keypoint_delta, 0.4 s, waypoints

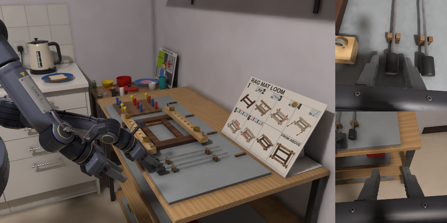R -148 506 745, 64 71 27, 39 0 -92, 37. L -61 605 982, 64 71 28, 40 0 -92, 40. Base. Camera 645, -1 38 93, 100 1 0

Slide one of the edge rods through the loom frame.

R500500500 L500504500486499536518499463 B500500500
